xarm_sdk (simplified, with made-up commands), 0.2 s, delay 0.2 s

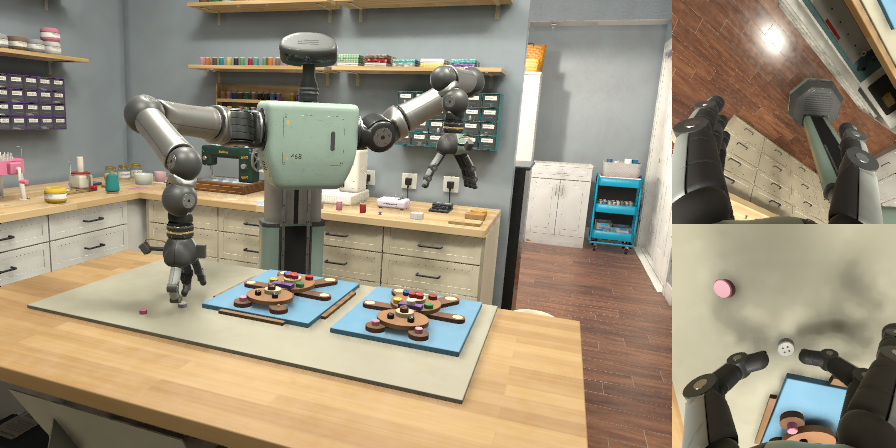R 560 -427 888, 0 0 -100, -94 35 0, 31, tips 0 -25 129, 23 102 129, 0 23 130, -23 103 129. L 373 350 1134, 0 0 -100, 0 -100 0, 126, tips 0 76 145, 23 -74 147, 0 -74 147, -23 -74 147. Base. Camera 1846 -493 1324, -93 31 -19, 31 95 4
right.set_servo_cartesian([559.6, -426.7, 888.5, -179.9, 0.3, -110.3])
right.set_gripper_position(207)
right.move_thumb(0.0, -25.2, 128.8)
right.move_index(23.0, 102.4, 129.1)
right.move_middle(0.0, 23.1, 130.3)
right.move_ring(-23.0, 102.9, 129.0)
left.set_servo_cartesian([372.6, 349.9, 1133.5, -179.9, 0.1, 0.0])
left.set_gripper_position(850)
left.move_thumb(0.0, 75.7, 144.9)
left.move_index(23.0, -74.0, 146.6)
left.move_middle(0.0, -74.0, 146.6)
left.move_ring(-23.0, -74.0, 146.6)
base.move(0.0, 0.0, 0.0)

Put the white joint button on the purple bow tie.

right.set_servo_cartesian([559.2, -424.8, 888.8, -179.9, 0.3, -110.3])
right.set_gripper_position(205)
right.move_thumb(0.0, -25.4, 128.9)
right.move_index(23.0, 102.3, 129.3)
right.move_middle(0.0, 22.4, 130.2)
right.move_ring(-23.0, 103.1, 129.0)
left.set_servo_cartesian([372.6, 349.8, 1133.5, -180.0, 0.1, 0.0])
base.move(0.1, 0.0, 0.0)
